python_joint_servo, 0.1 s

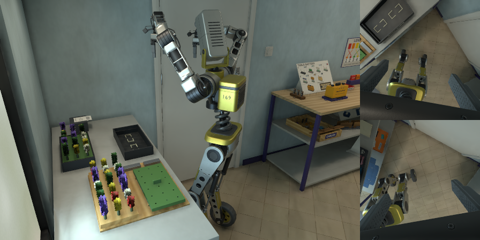R joints 10 128 18 104 -45 104 -157, 299 -359 474, 0 0 -100, 0 -100 0, 110. L joints 145 0 -113 56 147 -105 53, 405 -10 528, 0 0 -100, 0 -100 0, 110. Torso joints 456. Base. Camera -465 1406 839, 42 -81 -41, -89 -46 0
right.servo_j([0.168, 2.242, 0.314, 1.811, -0.780, 1.815, -2.749])
right.gripper.move(0.110)
left.servo_j([2.523, -0.006, -1.976, 0.984, 2.561, -1.830, 0.921])
left.gripper.move(0.110)
torso.move(0.456)
base.move(0.000, 0.000, 0.000)

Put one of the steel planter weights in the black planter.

right.servo_j([0.178, 2.239, 0.312, 1.816, -0.780, 1.817, -2.746])
left.servo_j([2.529, -0.004, -1.974, 0.992, 2.563, -1.828, 0.926])
base.move(0.014, 0.000, 0.009)
